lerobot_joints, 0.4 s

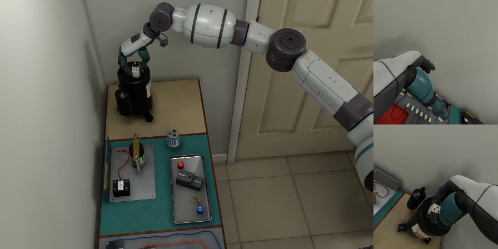R joints -33 125 69 45 112 -59 -19, 917 -680 258, 3 0 -100, 100 7 3, 21, tips 21 37 152, 33 79 154, 9 79 153. L joints 86 51 -5 124 61 -90 104, 712 283 427, 47 -77 -43, -79 -59 17, 119, tips 21 13 152, 30 -130 154, 6 -130 154. Torso joints 296. Base. Camera 717 427 1259, 0 -63 -77, -100 1 -1
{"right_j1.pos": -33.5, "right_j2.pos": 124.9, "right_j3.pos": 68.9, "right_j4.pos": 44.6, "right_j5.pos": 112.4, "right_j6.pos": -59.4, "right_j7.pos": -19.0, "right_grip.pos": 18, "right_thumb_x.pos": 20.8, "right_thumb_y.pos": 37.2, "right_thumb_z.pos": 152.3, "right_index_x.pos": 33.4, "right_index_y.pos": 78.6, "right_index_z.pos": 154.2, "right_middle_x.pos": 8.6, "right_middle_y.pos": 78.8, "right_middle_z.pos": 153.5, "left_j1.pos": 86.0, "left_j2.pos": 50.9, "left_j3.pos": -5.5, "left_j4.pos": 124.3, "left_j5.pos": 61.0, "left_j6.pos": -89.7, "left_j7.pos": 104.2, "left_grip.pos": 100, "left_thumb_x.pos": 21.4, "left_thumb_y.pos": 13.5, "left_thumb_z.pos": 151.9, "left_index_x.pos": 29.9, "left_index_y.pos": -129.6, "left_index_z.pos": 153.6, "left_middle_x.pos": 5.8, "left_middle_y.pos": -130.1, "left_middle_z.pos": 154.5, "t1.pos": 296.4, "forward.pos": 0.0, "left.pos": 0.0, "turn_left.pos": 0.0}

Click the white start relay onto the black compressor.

{"right_j1.pos": -33.2, "right_j2.pos": 125.0, "right_j3.pos": 68.6, "right_j4.pos": 44.7, "right_j5.pos": 112.3, "right_j6.pos": -59.8, "right_j7.pos": -18.9, "right_grip.pos": 6, "right_thumb_x.pos": 25.8, "right_thumb_y.pos": 72.0, "right_thumb_z.pos": 138.8, "right_index_x.pos": 30.6, "right_index_y.pos": 61.0, "right_index_z.pos": 147.5, "right_middle_x.pos": 7.7, "right_middle_y.pos": 61.1, "right_middle_z.pos": 146.1, "left_j1.pos": 86.2, "left_j2.pos": 50.8, "left_j3.pos": -5.7, "left_j4.pos": 124.2, "left_j5.pos": 61.0, "left_j6.pos": -89.7, "left_j7.pos": 104.2, "left_grip.pos": 100, "left_thumb_x.pos": 21.3, "left_thumb_y.pos": 13.5, "left_thumb_z.pos": 151.9, "left_index_x.pos": 29.9, "left_index_y.pos": -129.6, "left_index_z.pos": 153.6, "left_middle_x.pos": 5.8, "left_middle_y.pos": -130.1, "left_middle_z.pos": 154.5, "t1.pos": 295.8, "forward.pos": 0.0, "left.pos": 0.1, "turn_left.pos": 0.0}
